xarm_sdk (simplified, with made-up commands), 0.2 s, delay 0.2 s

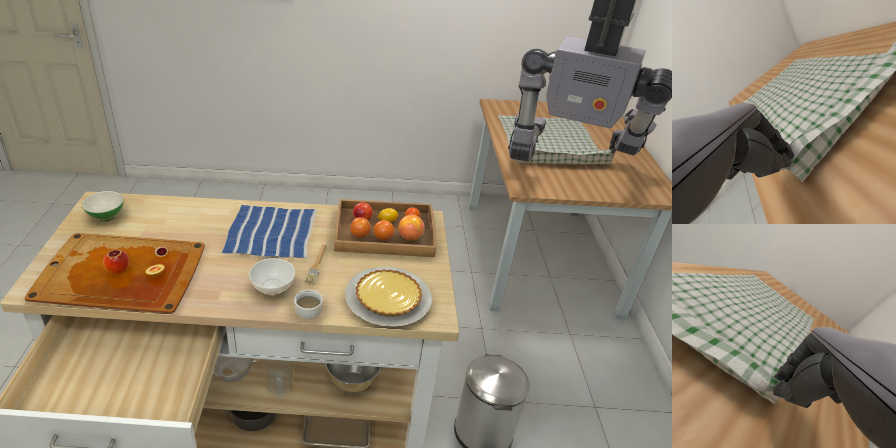R 582 -133 99, -1 14 -99, 81 59 8, 0, tips 14 39 125, 21 51 126, 5 50 124, -12 43 56, -28 40 51. L 383 239 99, 9 -11 -99, -99 -15 -8, 0, tips 12 -46 123, 21 -50 125, 5 -60 123, -12 -43 56, -28 -40 50. Base. Camera -2305 -168 1452, 71 39 -58, 49 -87 2
right.set_servo_cartesian([582.4, -133.4, 98.9, 175.6, -6.8, 126.5])
right.set_gripper_position(0)
right.move_thumb(14.2, 38.5, 124.6)
right.move_index(20.7, 51.1, 125.8)
right.move_middle(5.0, 50.4, 123.7)
right.move_ring(-11.8, 43.2, 55.6)
right.move_little(-27.7, 40.0, 50.8)
left.set_servo_cartesian([383.0, 238.8, 99.3, -175.5, -6.9, -82.0])
left.set_gripper_position(0)
left.move_thumb(11.6, -46.4, 123.4)
left.move_index(20.6, -49.9, 125.5)
left.move_middle(5.0, -59.9, 122.6)
left.move_ring(-11.8, -43.0, 55.9)
left.move_little(-27.8, -40.5, 50.5)
base.move(0.0, 0.0, 0.0)

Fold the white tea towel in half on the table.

right.set_servo_cartesian([592.6, -128.0, 110.1, 174.8, -7.8, 127.0])
right.move_thumb(17.7, 61.7, 115.6)
right.move_index(19.7, 38.1, 120.8)
right.move_middle(5.0, 43.5, 119.9)
right.move_ring(-11.6, 42.6, 55.7)
right.move_little(-27.5, 40.0, 50.8)
left.set_servo_cartesian([393.9, 244.5, 110.3, -174.7, -6.9, -80.4])
left.move_thumb(17.4, -66.2, 114.3)
left.move_index(19.6, -35.8, 119.5)
left.move_middle(5.0, -57.4, 121.5)
left.move_ring(-11.6, -42.6, 55.9)
left.move_little(-27.5, -39.9, 50.9)
base.move(-0.2, 0.1, 0.0)
